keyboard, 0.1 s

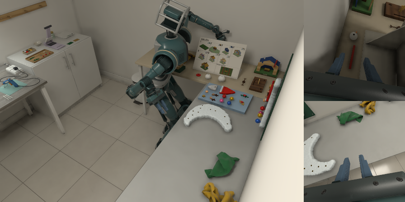R 20 920 1016, 51 74 -44, -66 0 -75, 25. L 642 997 1938, 48 82 -31, -54 0 -84, 50. Base. Camera 1148, -4 64 77, 100 6 0

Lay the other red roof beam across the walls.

L> f17
